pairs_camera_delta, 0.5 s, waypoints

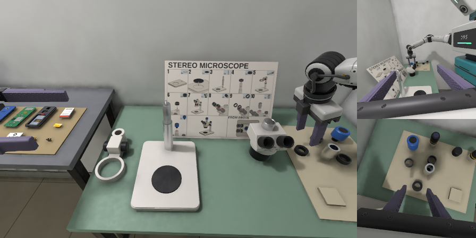R 442 52 589, 32 69 65, 9 66 -74, 62. L -252 -6 328, 99 -2 13, 11 65 -75, 128. Base. Camera 1246, 0 -75 -66

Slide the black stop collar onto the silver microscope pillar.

R: position x=+24 y=+58 z=+48 rotation rx=+0.1 ry=-0.7 rz=-1.9 | L: position x=+0 y=+0 z=+0 | base forward=+0 left=+0 turn_left=+0.0
